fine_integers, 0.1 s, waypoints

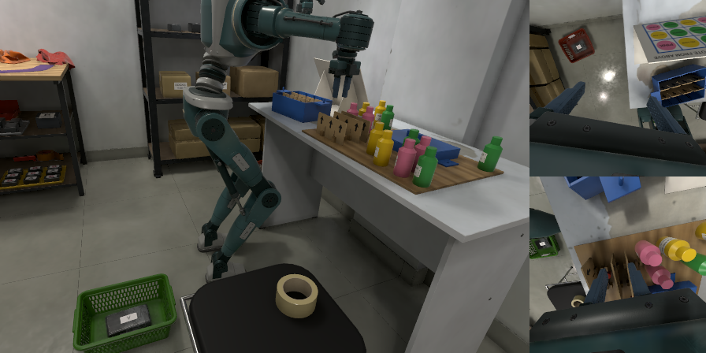R 378 -231 899, 0 1 -100, 99 16 0, 36. L 482 351 1108, 1 0 -100, -26 -97 0, 110. Base. Camera -321 -1284 1119, 33 84 -43, 94 -34 7
37842,-23090,89940,-20331,-23849,-167,3620,48221,35108,110818,31120,-4057,196,11000,0,0,0

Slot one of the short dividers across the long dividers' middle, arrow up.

38915,-28476,90040,-19959,-24245,-36,3620,48231,35130,110807,31127,-4057,195,11000,-13,11,-1
